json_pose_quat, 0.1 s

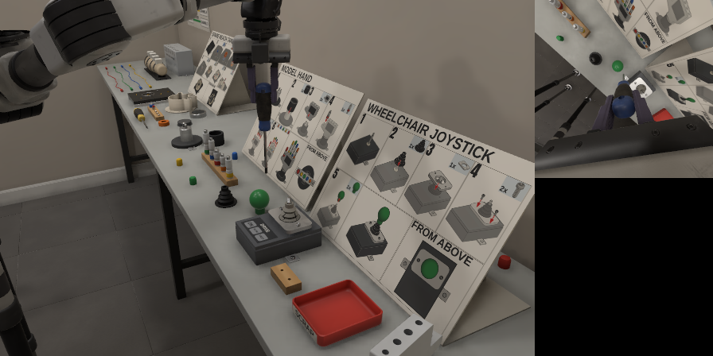R 680 -220 288, 0 1 -100, 78 -63 -1, 31. Base. Camera 172 -988 541, 50 75 -43, 82 -57 -4
{"arm": {"position": [0.680, -0.220, 0.288], "rotation": [0.005, -0.903, -0.429, -0.002], "gripper": 0.031}, "base": [0.000, 0.000, 0.000]}

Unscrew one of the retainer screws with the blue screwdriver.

{"arm": {"position": [0.670, -0.275, 0.280], "rotation": [0.005, -0.960, -0.281, -0.002], "gripper": 0.022}}
